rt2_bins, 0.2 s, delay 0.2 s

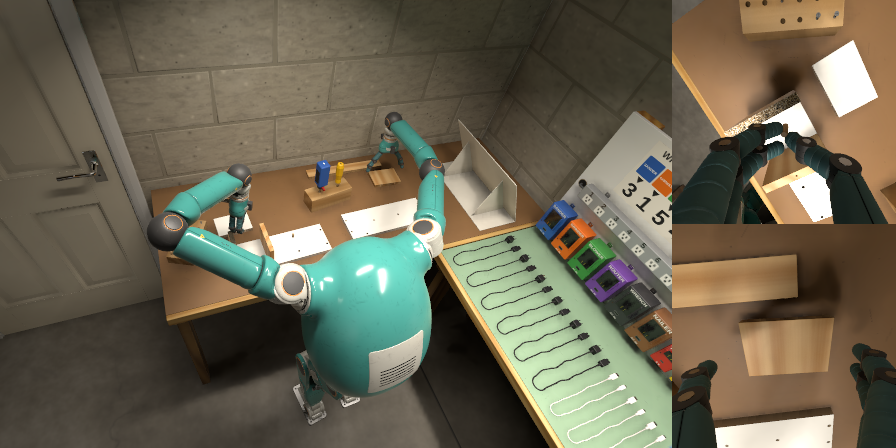R 593 -452 67, -11 -2 -99, -13 -99 3, 126, tips 0 -81 142, 12 80 143, -12 80 144. L 407 265 161, -1 7 -100, 82 -57 -5, 1, tips 0 10 145, 12 -9 147, -12 -7 146. Base. Camera -438 450 1234, 53 -36 -77, -43 -89 12

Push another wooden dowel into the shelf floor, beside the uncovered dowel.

0 128 128 128 128 128 128 0 128 128 128 128 128 128 128 128 128 115 94 128 128 128 128 255 128 128 128 128 128 128 128 128 128 128 128 128
